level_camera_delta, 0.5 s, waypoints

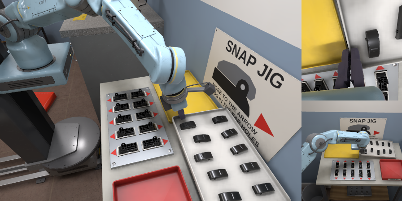R 89 385 353, 30 95 7, 21 1 -98, 3. Camera 442, -1 68 74, 100 2 0

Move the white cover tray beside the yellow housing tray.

R454498684499503499497
